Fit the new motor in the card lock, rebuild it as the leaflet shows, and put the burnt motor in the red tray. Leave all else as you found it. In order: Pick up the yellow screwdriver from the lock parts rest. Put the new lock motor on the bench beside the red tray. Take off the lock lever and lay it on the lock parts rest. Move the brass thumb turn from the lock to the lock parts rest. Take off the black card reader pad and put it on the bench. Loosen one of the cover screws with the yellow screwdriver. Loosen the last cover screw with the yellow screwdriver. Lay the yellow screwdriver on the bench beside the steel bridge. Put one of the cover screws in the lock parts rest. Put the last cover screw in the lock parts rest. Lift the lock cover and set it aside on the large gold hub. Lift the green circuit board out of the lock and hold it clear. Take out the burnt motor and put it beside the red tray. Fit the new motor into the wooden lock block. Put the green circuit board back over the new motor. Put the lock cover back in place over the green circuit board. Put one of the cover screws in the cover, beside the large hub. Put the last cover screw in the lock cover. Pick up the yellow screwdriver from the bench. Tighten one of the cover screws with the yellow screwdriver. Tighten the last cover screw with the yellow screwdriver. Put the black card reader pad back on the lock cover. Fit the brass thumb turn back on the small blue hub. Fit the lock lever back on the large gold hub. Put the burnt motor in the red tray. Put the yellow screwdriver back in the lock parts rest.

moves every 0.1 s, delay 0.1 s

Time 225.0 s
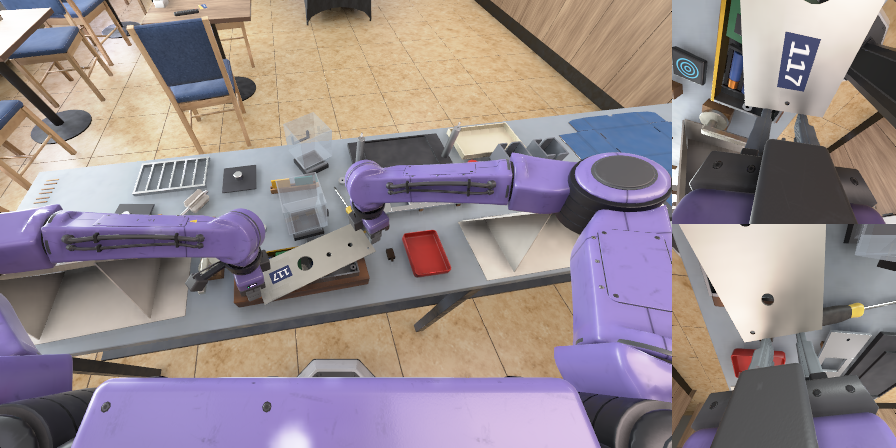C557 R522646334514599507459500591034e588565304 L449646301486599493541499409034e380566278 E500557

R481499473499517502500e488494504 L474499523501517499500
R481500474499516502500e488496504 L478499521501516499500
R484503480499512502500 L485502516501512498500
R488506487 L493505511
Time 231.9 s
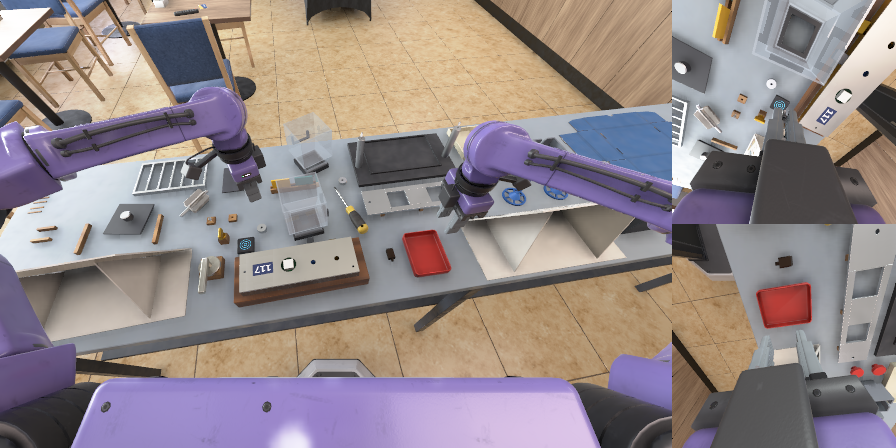C557 R563624330500600500481500598034e624560273 L457619343500600501559501419008e394551290 E500557

L568501463500455500500e538475518
L568501464500455499500e545473518
L568500464500455499500e548473516
L568500464500454499500e553472513
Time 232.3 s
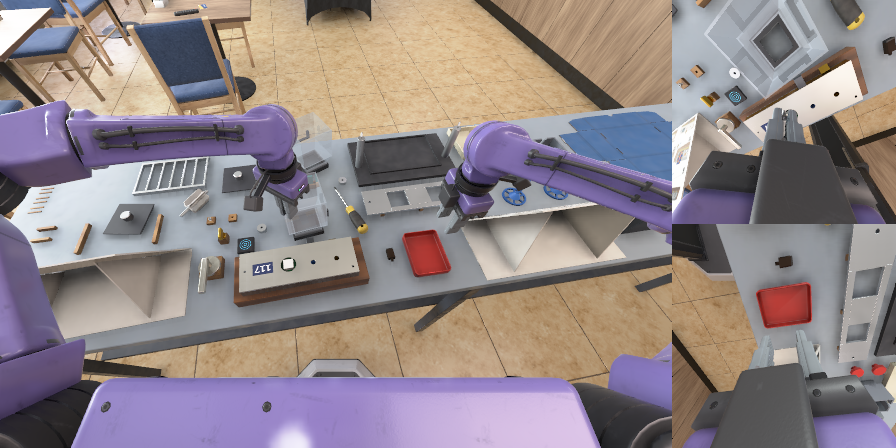C557 R563624330500600500481500598034e624560273 L476619333499600501588501452008e403545294 E500557

L568501463500455499500e558473510
L567504464500455499500e562475507
L565509466500457499500e563481505
L554523472500464499500
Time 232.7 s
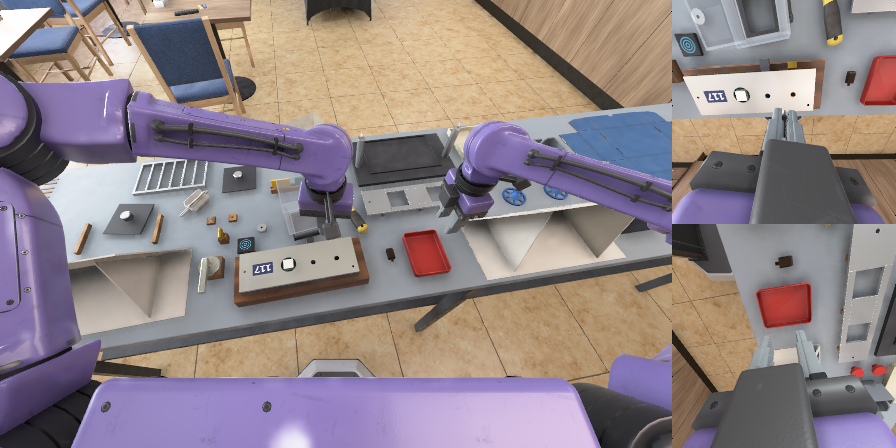C557 R563624330500600500481500598034e624560273 L498620321499600501600501500008e421536298 E500557

L540538479500473499500
L524550487500484499500e534516510
R499500500 L511555494e523524512
L504549498
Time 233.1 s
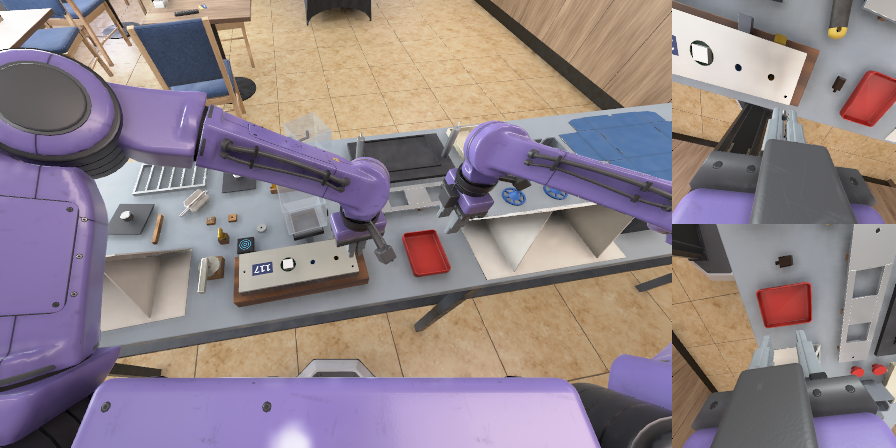C557 R563624330500600500481500598034e624560273 L510631315498600500596501529008e438535300 E500557

L501539500
L500524500
hold
hold
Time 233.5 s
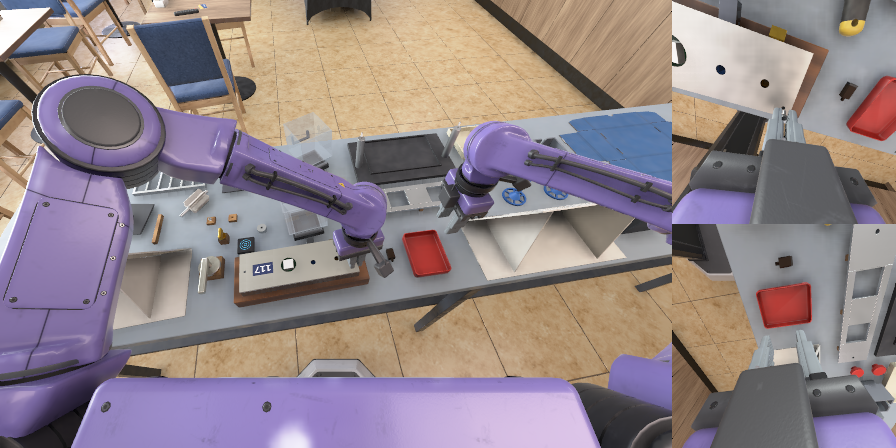C557 R563624330500600500481500598034e624560273 L511644314499600500595501530008e443542303 E500557

hold
hold
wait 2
L500502499500500499500
L500505499
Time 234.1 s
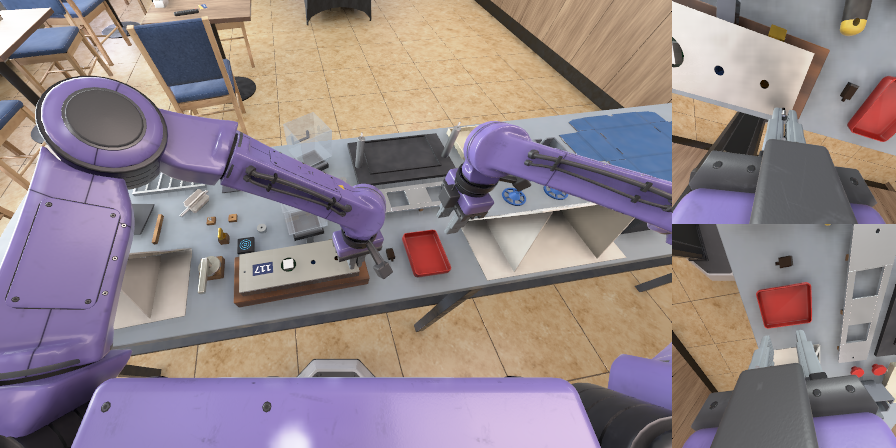C557 R563624330500600500481500598034e624560273 L511644314500600500595500530008e442542303 E500557

L499508499
L500509499
hold
hold
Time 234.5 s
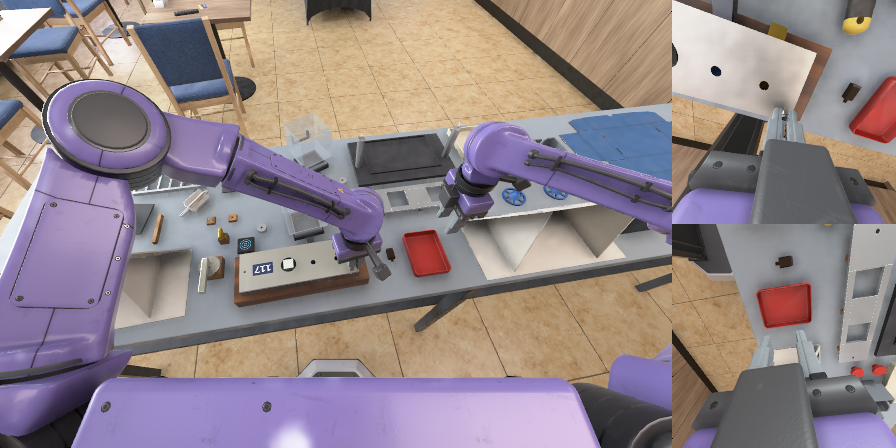C557 R563624330500600500481500598034e624560273 L511647314500600500595500530008e443543304 E500557

L500501500
hold
hold
L500504500
L500507500500503500500
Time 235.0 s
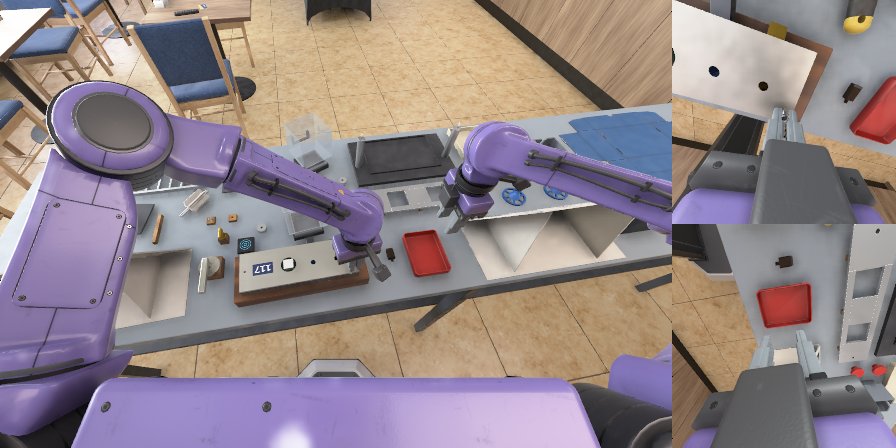C557 R563624330500600500481500598034e624560273 L511647314500600500595500530008e443544304 E500557

L499507500500521500500e494514505
L499504500500542500500e487519507
L498502500500558500500e483522507
L499501500500566500500
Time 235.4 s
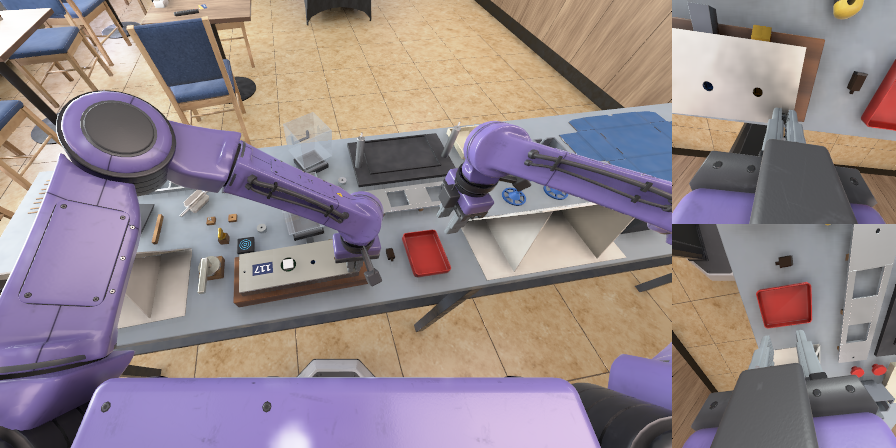C557 R563624330500600500481500598034e624560273 L511649314500600500600500495008e440548305 E500557

L498501501500568500500e484524506
L498501501500569500500
L499501501500569500500e485523504
L499500501500570500500
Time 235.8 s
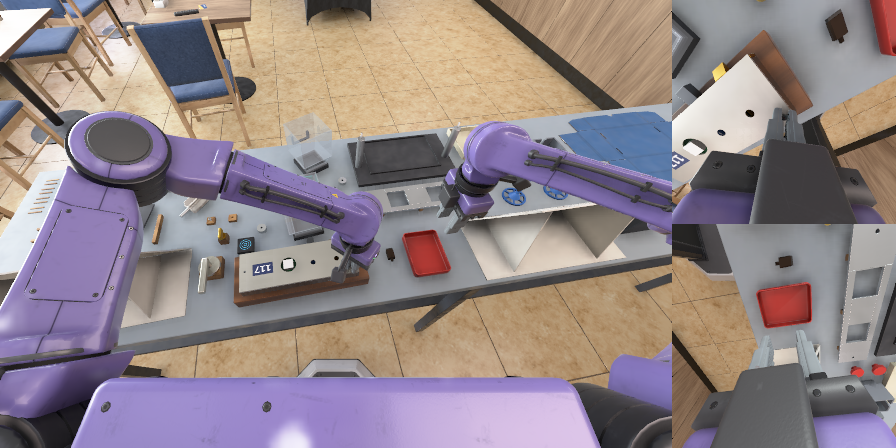C557 R563624330500600500481500598034e624560273 L510649314500600500569500428008e436555307 E500557

L499500502500570500500e489524503
L499500502501570500500
L499500502501569500500e491523502
Re500502500 L500500502501569500500
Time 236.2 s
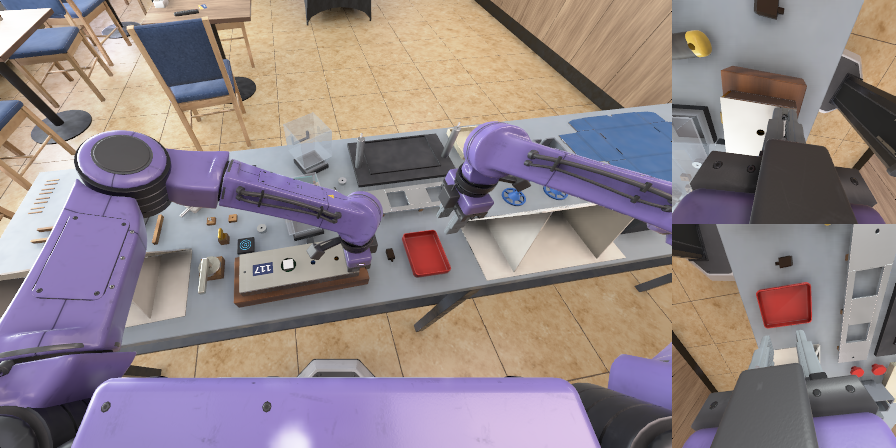C557 R563625330500600500481500598034e624560273 L510650315500600500499500400008e432563308 E500557

L500500502500569500500
L500500502500569500500
L501500502501569500500e496516500
L501500502501569500500
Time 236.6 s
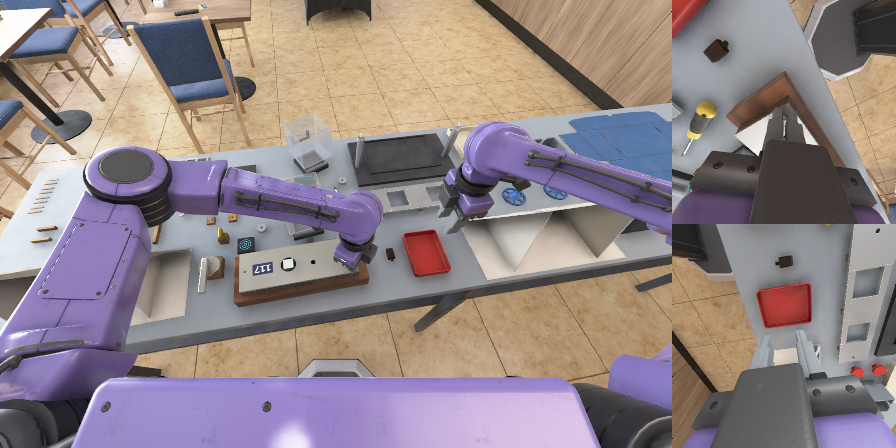C557 R563624330500600500481500598034e624560273 L510649315500600500437500422008e431567308 E500557

L501500502501569500500e496519499
L501500502501570500500
L501500501501570499500e495519498
L501500501500566500514
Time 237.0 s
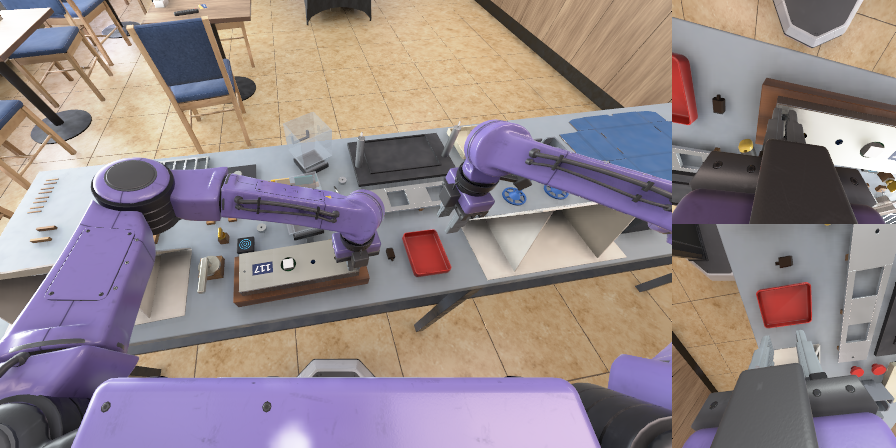C557 R563624330500600500481500598034e624560273 L511649315500600500401500488008e430572308 E500557

L501500501500548500500
L501501500500527500500
hold
hold
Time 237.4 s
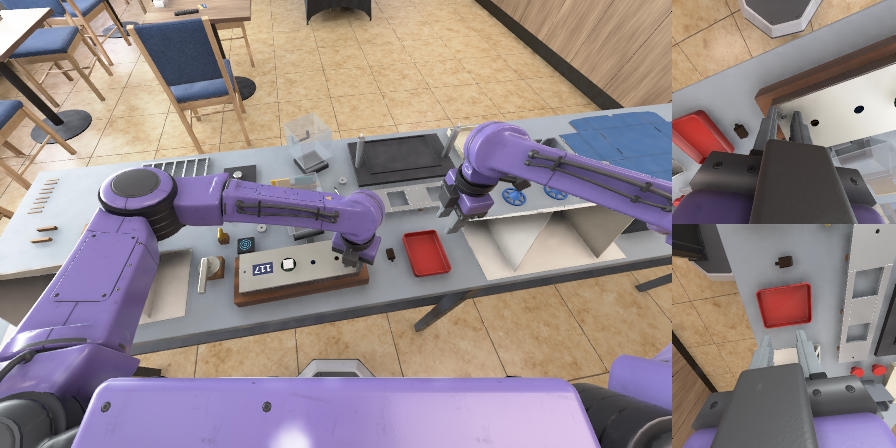C557 R563624330500600500481500598034e624560273 L511649315500600500408500539022e429576307 E500557

hold
hold
hold
L500498500
L500490500e498498500
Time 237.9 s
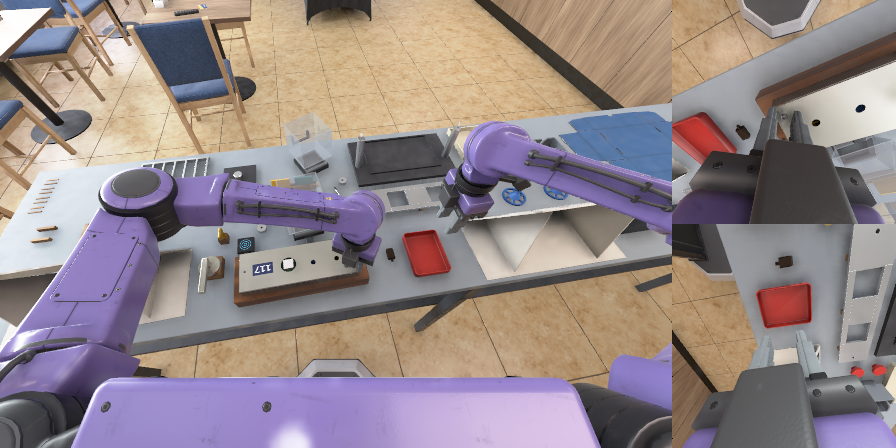C557 R563624330500600500481500598034e624560273 L511649315500600500408500539022e429576307 E500557

R499500501500499500500 L499479500
R494503504500493500500 L499463500
R486508509500485500500 L497449501e494470500
R475514516500473500500 L490439504500496500500e487463498
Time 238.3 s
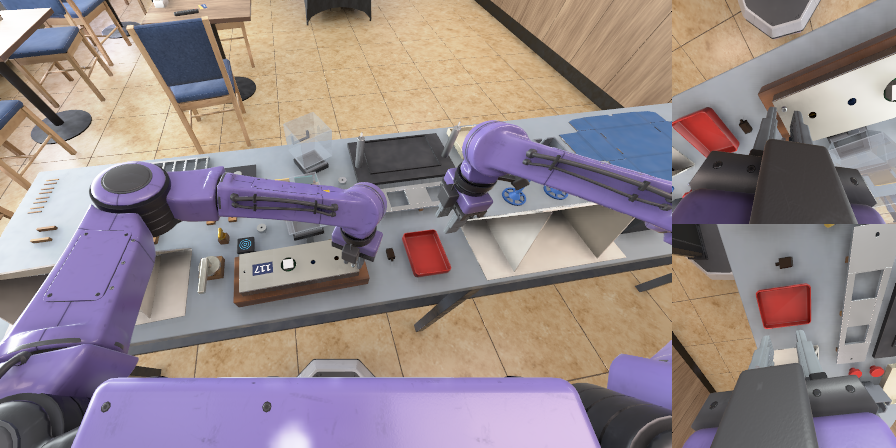C557 R562625332500600500475500597034e623560275 L511639316501600501408500539022e428571308 E500557

R465520523500463500512 L479439508500491500500e480463495
R458523527500455500500 L462453516499483500500e464469490
R454525530500451500500 L447470522499476500505e453477485
R452526531500449500500 L436486526499470500500e447488481
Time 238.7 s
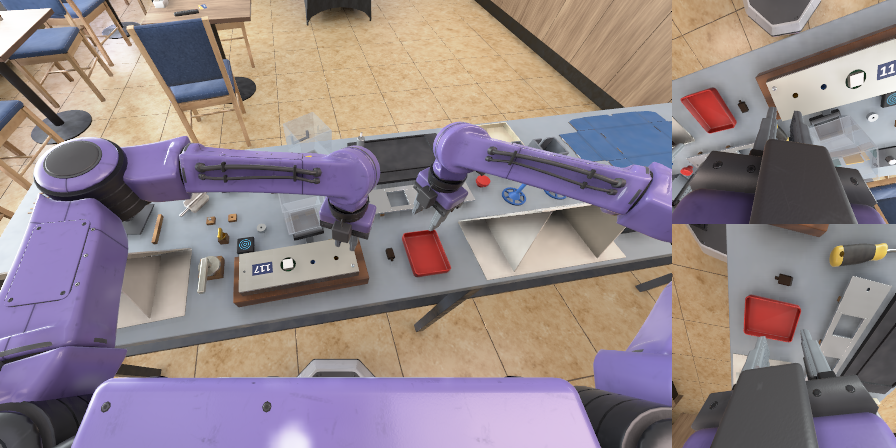C557 R550632339501600499436501577046e613563287 L501623319501600501403501525027e418561305 E500557

R451526531501448501500 L431495528499468500497e445493477
R452527531501448501500 L430499529499467501500e448497475
R452527531501448501500 L430500529499467501500e452498473
R453527531501448501500 L430500529500467501500e456501472
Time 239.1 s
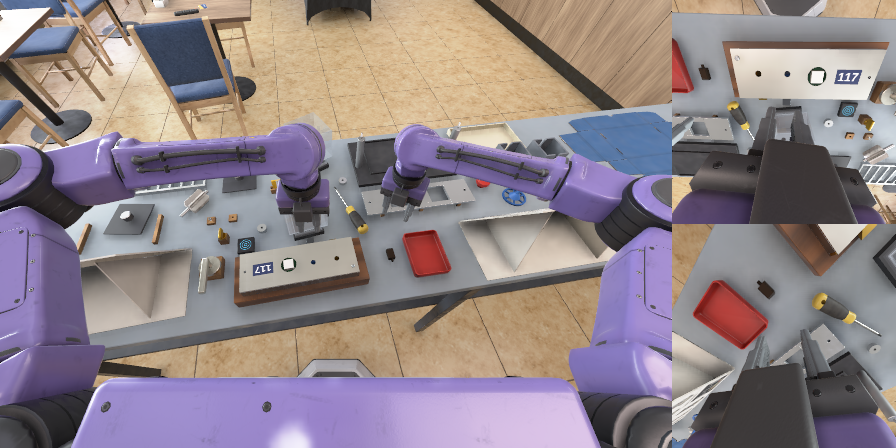C557 R537639348501600499407501536046e603568296 L483622327501600500400501495024e405559299 E500557

R453526530501448501500 L429501529500467501500
R453525530501449501500 L429501529500467501500
R456525528501452501500e446525516 L430501528500467500500
R466524521501463500500e457523509 L430500528500467500500
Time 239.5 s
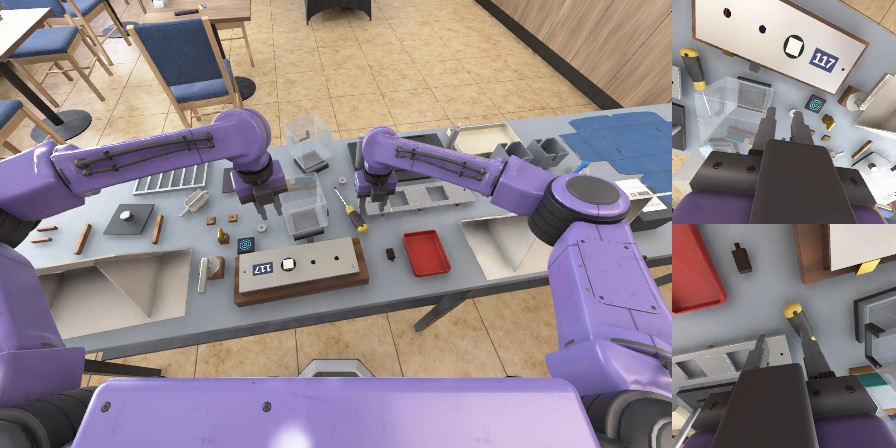C557 R520648359500600499403500474046e583577305 L457622338501600500411501455024e390559288 E500557

R479523514501476500500 L430500528500467500500
R490516507 L430500529500467501500
R496509503501495501500 L431500528500467501500e485504483
L431500528499467501500
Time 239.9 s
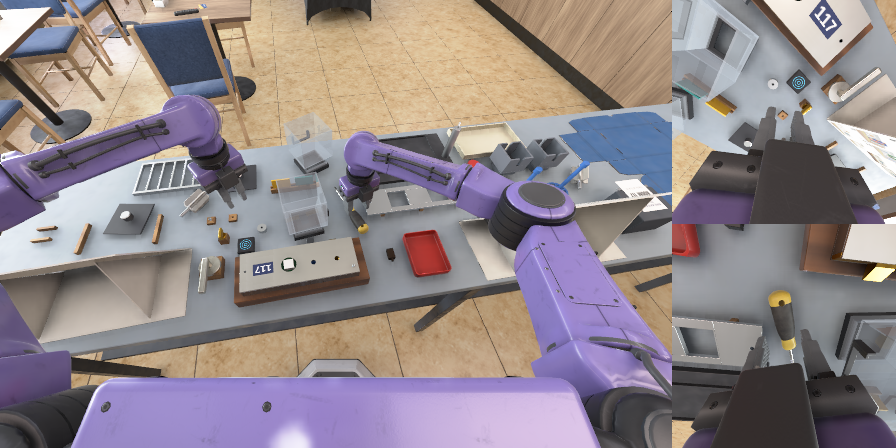C557 R515654362501600499411500454046e575582306 L435622347501600500433501426024e383560281 E500557

L431501528500468500500
L432506528500468500500
L436513526500470501500
L449528521500476501500
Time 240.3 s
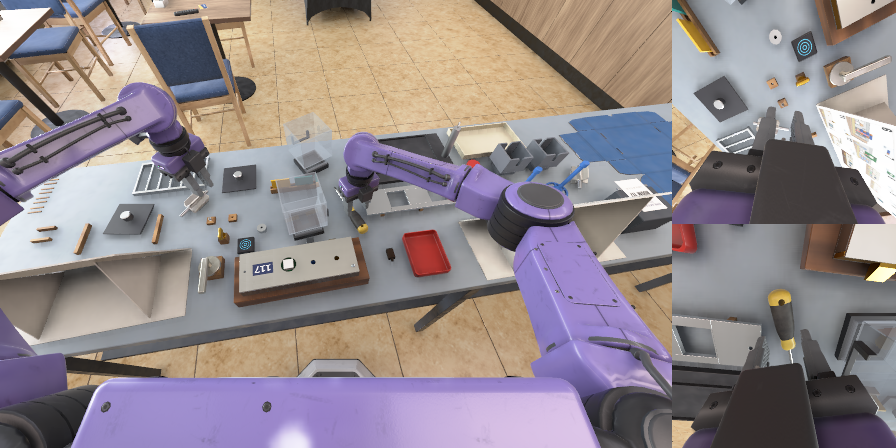C557 R515654362500600500411500454046e575582306 L413623356501600500463500407024e381561279 E500557

L465541515500484501500e502518505
L481553508500491501500e503522506
L492558504
L498560501
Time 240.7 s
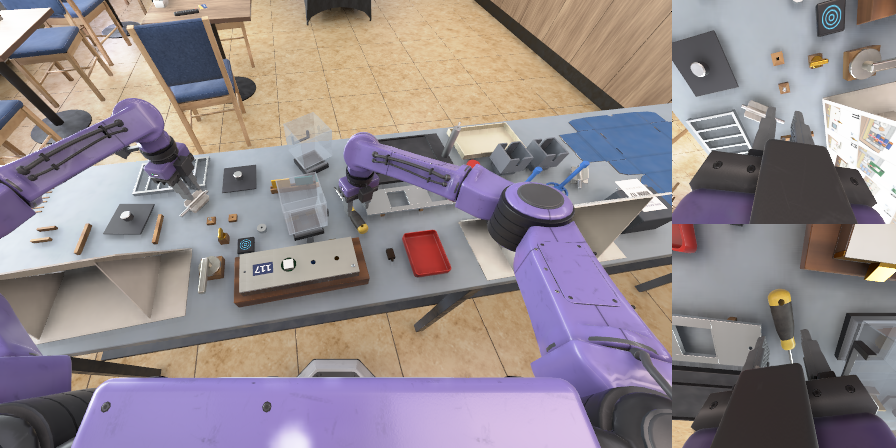C557 R515654362500600500411500454046e575582306 L404638360501600499478499403024e382566281 E500557

L501558500
L502550499
L502539500
L502524500
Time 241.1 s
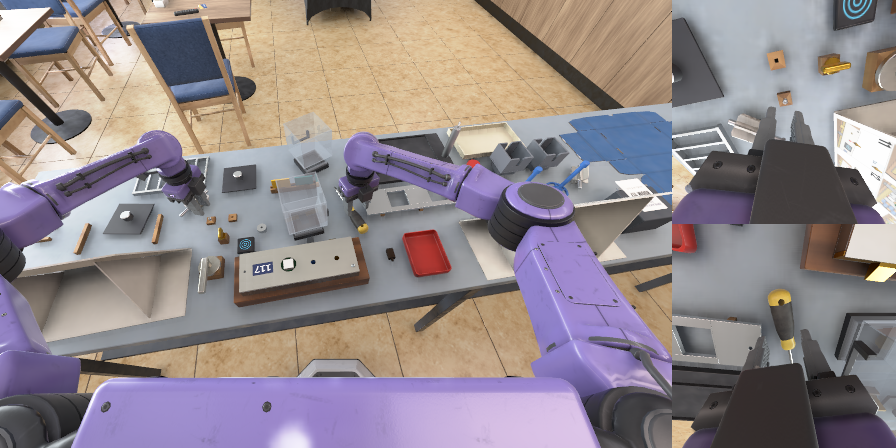C557 R515654362500600500411500454046e575582306 L404654360500600499478499402024e384572283 E500557

hold
hold
L501501499
hold
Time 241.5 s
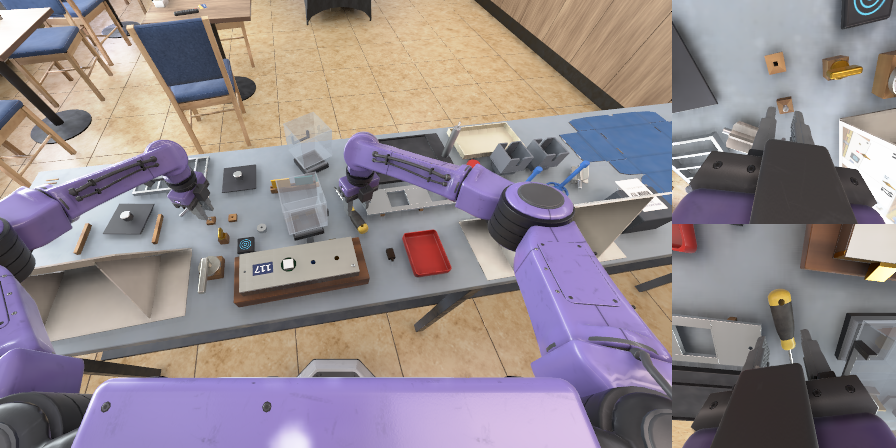C557 R515654362500600500411500454046e575582306 L404657360500600500478500403024e385573284 E500557

hold
hold
R499507500500501500500 L501506499
R498515500500502500500 L501512499501500500500
R498524499 L501516498
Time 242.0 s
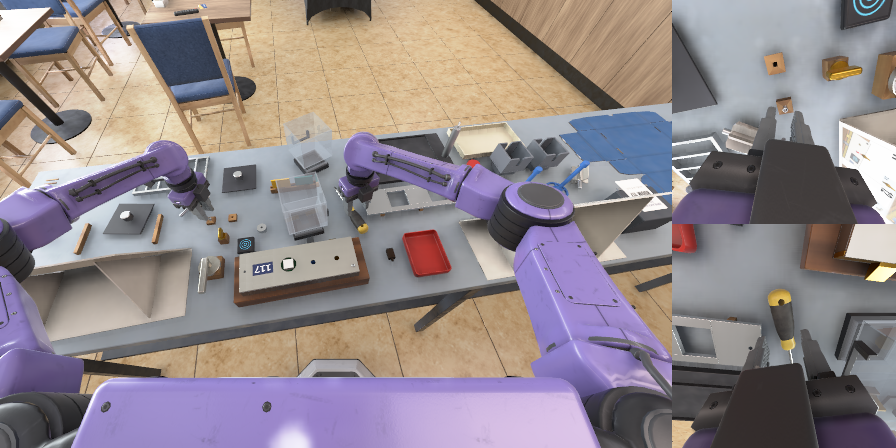C557 R515655362500600500411500454046e574583306 L404658360500600500478500403024e385573284 E500557

R499528500 L500516499
R500527500 L500512500
R500524500 L500507500500500500476
R500516500
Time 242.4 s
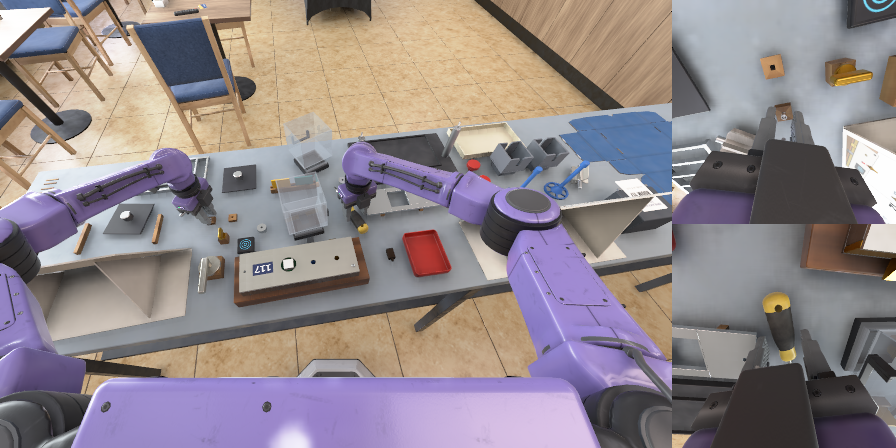C557 R514663362500600500411500455046e572586306 L404663359500600500478501403024e385575284 E500557

hold
hold
R500501499500501500460
R500500499500501500460
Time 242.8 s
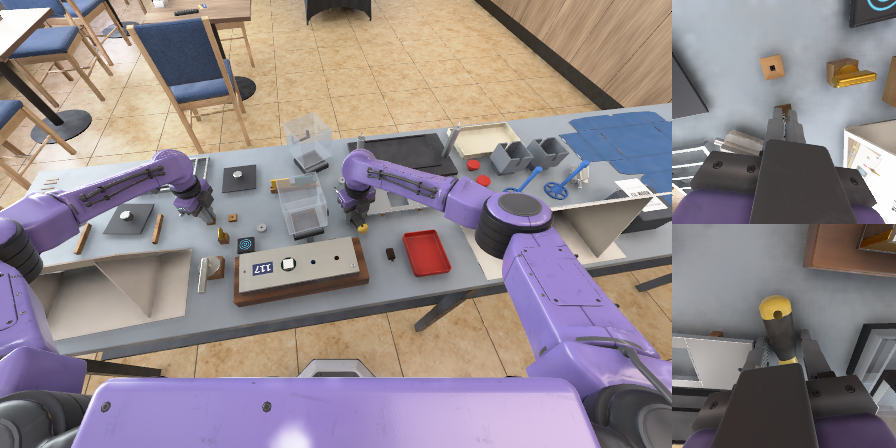C557 R514667362500600500411500455046e571588306 L404663359500600501478501403008e385575284 E500557

R500500500500500500465
hold
hold
hold
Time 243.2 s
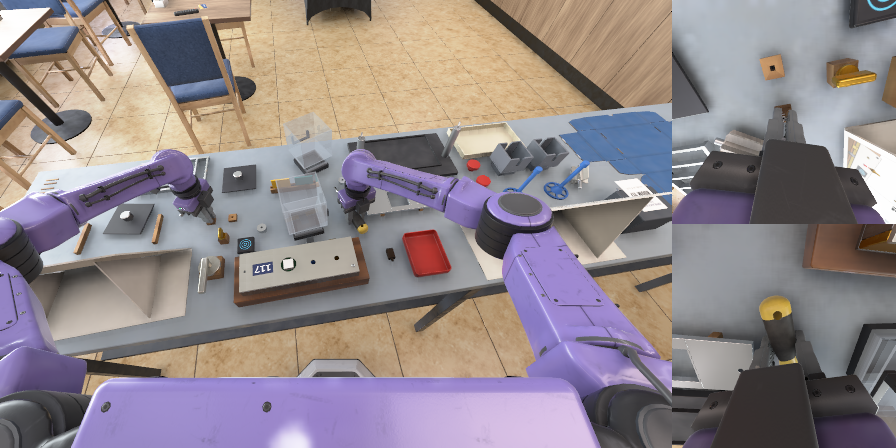C557 R514667362500600500410500456032e571588306 L404663359500600501478501403008e385575284 E500557

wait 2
L500499500
L500491500e497499496
R500499500e501502499 L501482499500499500500e495496495
R500492500e502499500 L504469495500494500500
R501481499e507493501 L508462489500487500500
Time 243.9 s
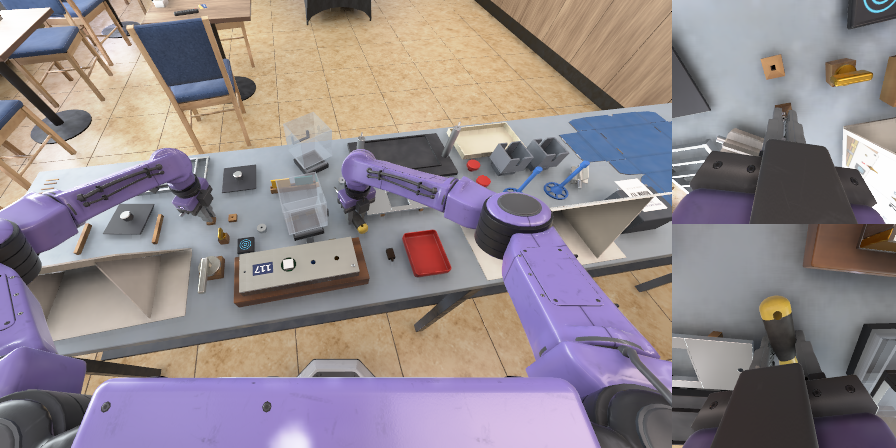C557 R514667362500600500410500455032e571588305 L404660359500600501478501402008e384574283 E500557

R502465499500501500500e511484502 L517465478500474500500
R505452496499504501500e518477502 L525475469499463500500
R512444489495511503500e528474499 L530485462499455499500
R522443482490519506500 L533489460499451499500
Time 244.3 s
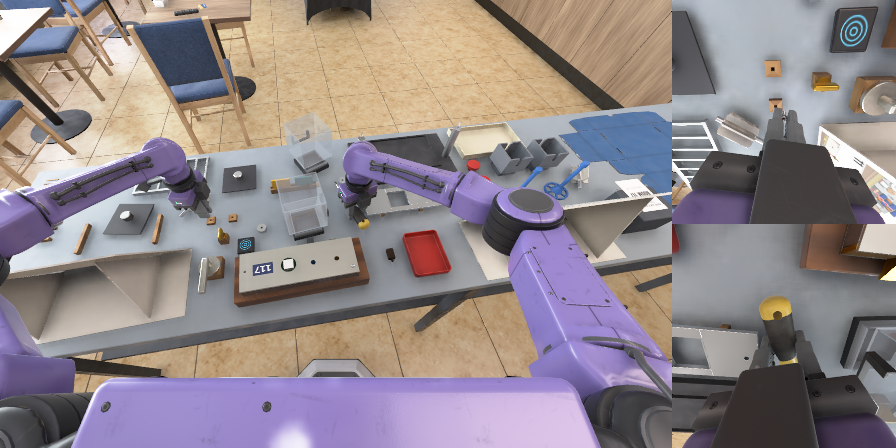C557 R515658362500600500410500457032e574584306 L409651354500600502501502400008e380569279 E500557

R531444476486525508500 L534491459499450499500
R536446472483530510500 L535490458499449499500
R538447470482532511500 L534491458499449499500
R538447469482533511500e552479475 L534491458499449499500e494494489
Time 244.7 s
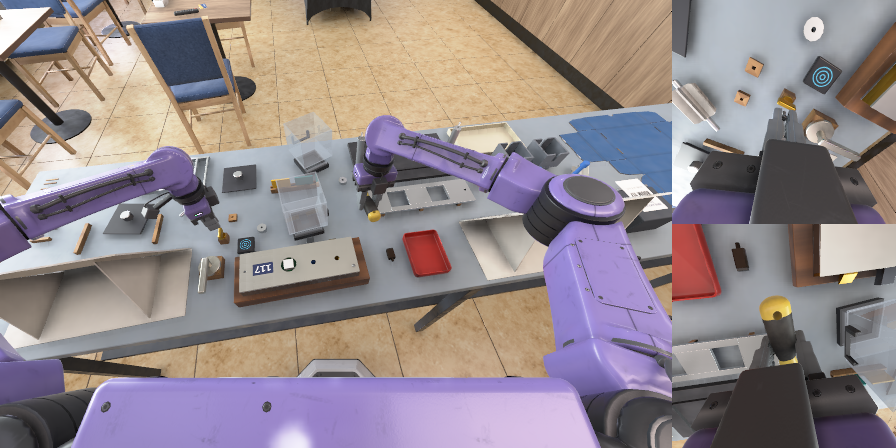C557 R523640356491599490403489480032e588575304 L419647342500600501552501415008e377566273 E500557

R538447469482532511500e552480471 L534491458499449499500e495496490
R538446470482532511500e550482467 L533491458499449500500e496496492
R538447471482532511500e546485464 L533491459499449499500
R538446471481533511500 L534490459499449499500
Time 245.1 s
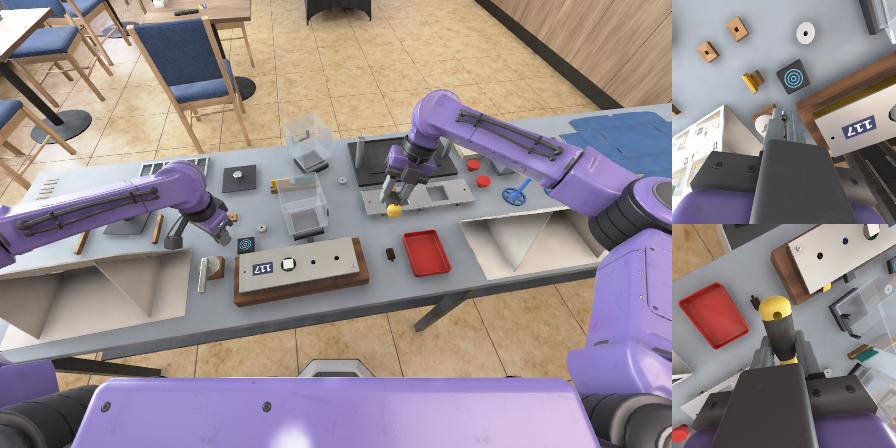C557 R536622345470593477406476523032e609567292 L431644327500600501593500463008e375563269 E500557

R538446472481533511500 L533491460499451499500
R538446472482533511500 L531493462499454500500e501494502
R537446473482532511500 L523500471499464500500
R537446473482532511500 L515506481499476500500
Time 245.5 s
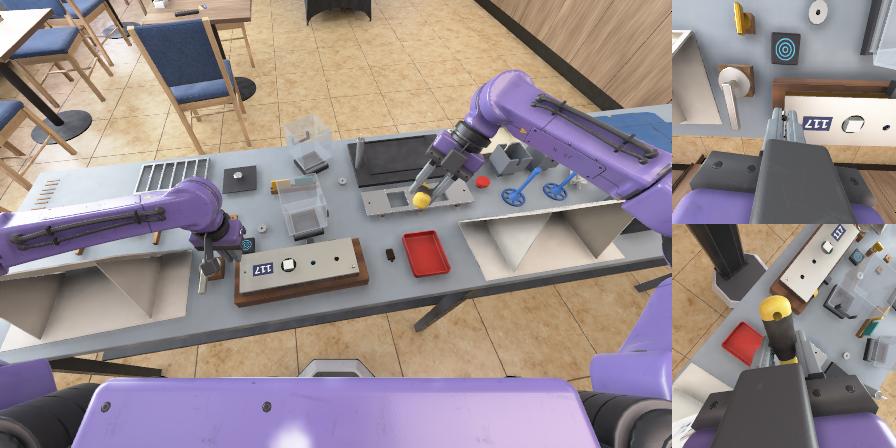C557 R548605336451583475424473560032e622564277 L441642315500600501599500515008e375562270 E500557

R537446474482532511500 L508508490499487499500
R538446475482532511500
R538446475482532511500
R538446475482532511500
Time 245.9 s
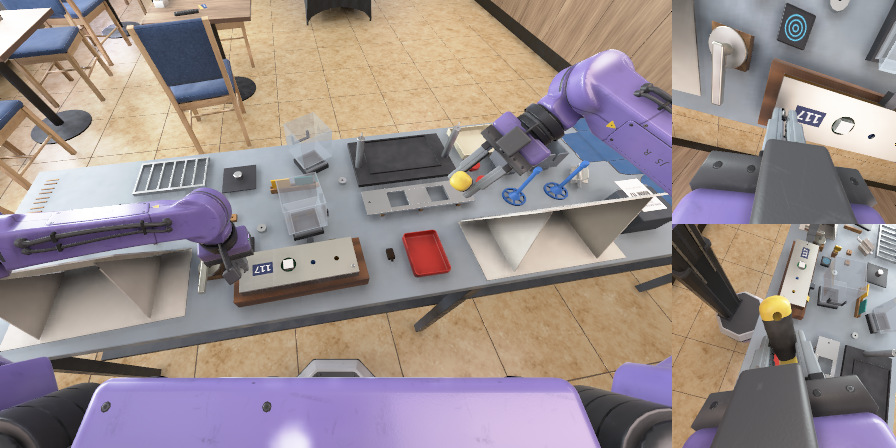C557 R559590329435574480450479584032e629563264 L444643311500600500595500530008e375561271 E500557

R538448477483531511500
R535451479484529511500
R529461483487523509500
R521471488490517506500
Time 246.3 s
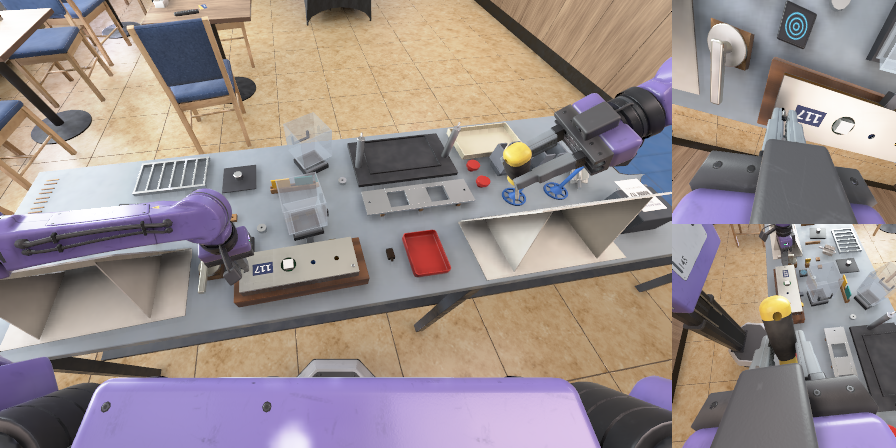C557 R572572321421561494488494599032e634565246 L444644311501600500595499531008e375562271 E500557

R512483493494510504500
R506491497
hold
hold
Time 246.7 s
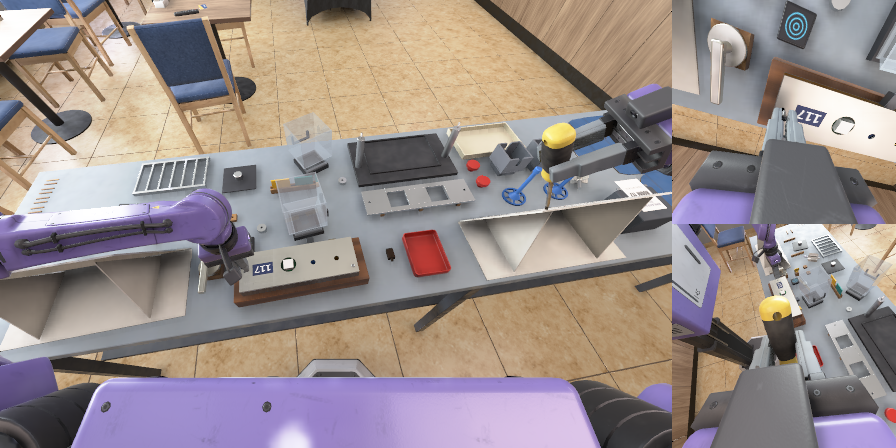C557 R576566318418557499499500600032e634566242 L444644311501600500595499531008e375562271 E500557

hold
L499502499
L499505498500500501500
L498509498
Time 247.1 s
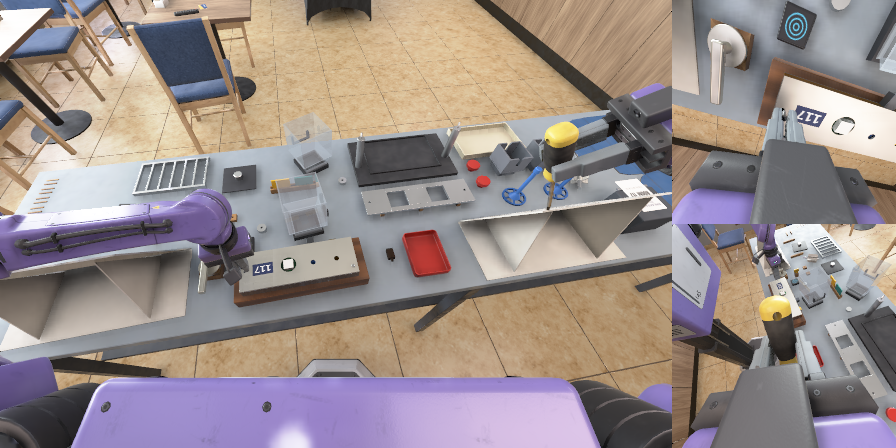C557 R576566318418557500500500600032e634566242 L444644311501600500595499530008e375562271 E500557

L499510499
L499508500
hold
hold
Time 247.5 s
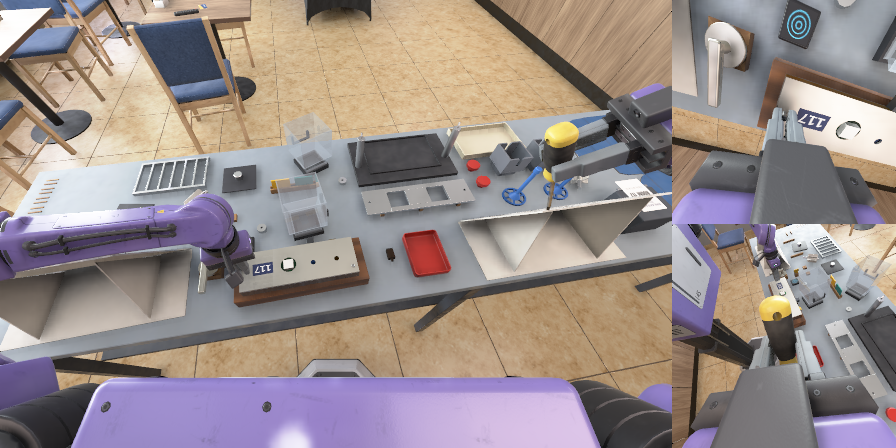C557 R576566318418557500500500600032e634566242 L444647311500600500595500530008e376562271 E500557

hold
L500500500
hold
L500502500
L500506500
L500507500500512500500
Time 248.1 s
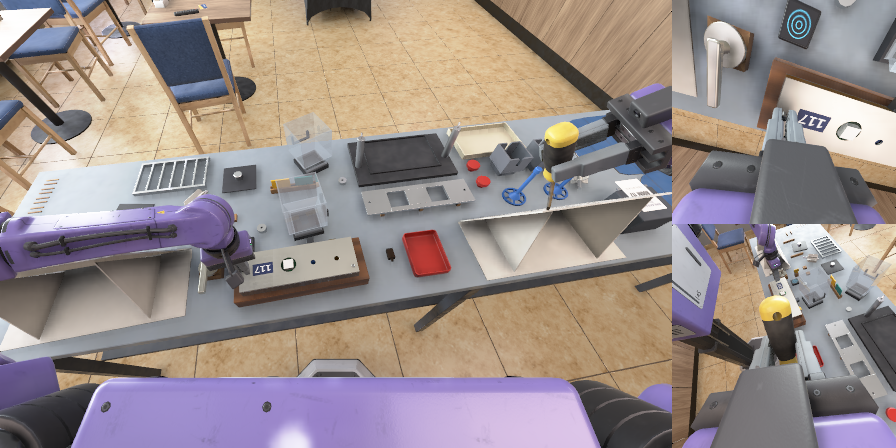C557 R576566318418557500500500600032e634566242 L444647311500600500595500530008e376562272 E500557

L500506500500532500500
L499503500500551500500e498505498
L499501501500563500500
L499501501500568500500
